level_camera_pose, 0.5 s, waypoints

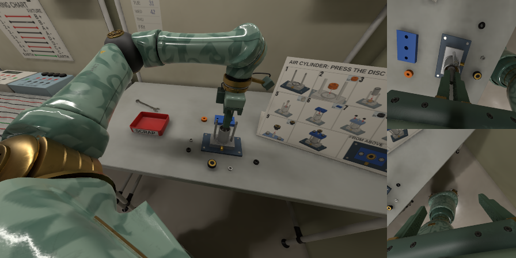R 399 133 23, 0 100 0, 75 0 -67, 110. L 109 279 322, -1 100 0, -17 0 -99, 9. Base. Head 42 44. Camera 396, 0 69 72, 100 0 0
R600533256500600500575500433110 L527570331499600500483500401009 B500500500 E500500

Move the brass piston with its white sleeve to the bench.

L526548331499600500483500401000
